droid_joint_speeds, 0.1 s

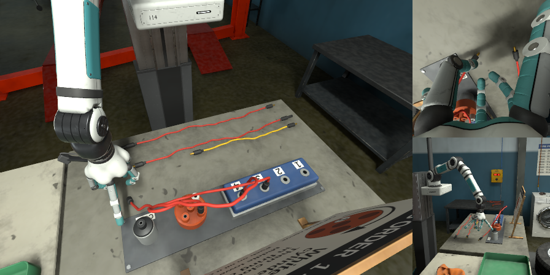R joints 27 63 81 -5 41 -127, 575 -280 115, -9 -1 -100, -23 97 1, 32, tips 0 -24 147, 113 -37 129, 14 19 147, -14 20 146, -113 -37 129. Torso joints 894. Base. Camera 930 -163 637, -61 26 -75, 36 93 2

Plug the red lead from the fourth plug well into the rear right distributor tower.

[-0.05, 0.34, -0.34, 0.04, -0.02, 0.03, 0.80, 0.000, 0.000, 0.000, 0.000, 0.000, 0.000, 0.000, 0.000, 0.000, 0.000, 0.000, 0.000, 0.000, 0.000, 0.000, 0.000, 0.000, 0.000, 0.00]
